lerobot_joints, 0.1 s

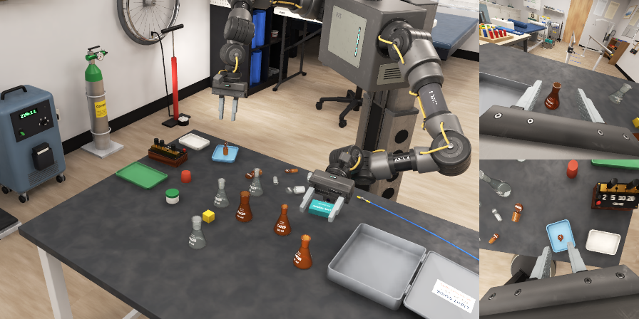R joints 104 -1 -116 80 -53 11 -60, 583 40 147, 14 21 -97, 83 -56 0, 31. L joints 10 60 -45 110 64 -59 -144, 528 588 124, 74 62 -26, 64 -76 0, 66. Torso joints 734. Camera 1059 1410 831, -31 -80 -51, -94 34 3
{"right_j1.pos": 104.1, "right_j2.pos": -1.5, "right_j3.pos": -115.8, "right_j4.pos": 79.9, "right_j5.pos": -52.8, "right_j6.pos": 11.4, "right_j7.pos": -60.4, "right_grip.pos": 29, "left_j1.pos": 10.2, "left_j2.pos": 60.3, "left_j3.pos": -44.6, "left_j4.pos": 110.0, "left_j5.pos": 64.4, "left_j6.pos": -59.1, "left_j7.pos": -143.9, "left_grip.pos": 60, "t1.pos": 733.7}

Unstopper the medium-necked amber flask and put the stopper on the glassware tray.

{"done": true}
